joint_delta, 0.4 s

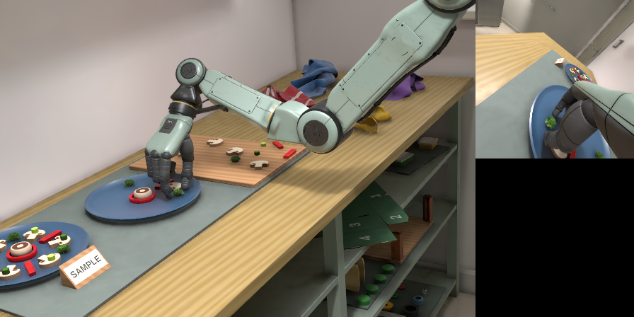R joints -1 37 76 40 -105 -72, 674 137 35, 1 2 -100, 7 100 2, 21, tips 20 28 148, 20 83 150, 8 52 90, -13 49 80. Torso joints 603. Base. Camera -275 1278 627, 53 -78 -34, -84 -53 -10

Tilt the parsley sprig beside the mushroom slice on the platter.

R500508517505481517500t500500500i500499500m500500500r500500500 B500500500
